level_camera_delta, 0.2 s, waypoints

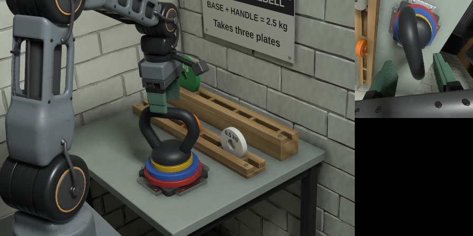R -71 559 1176, 0 100 1, -39 1 -92, 60. Base. Camera 759, -4 46 89, 100 8 0

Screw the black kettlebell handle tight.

R503522501500497500486 B500500500
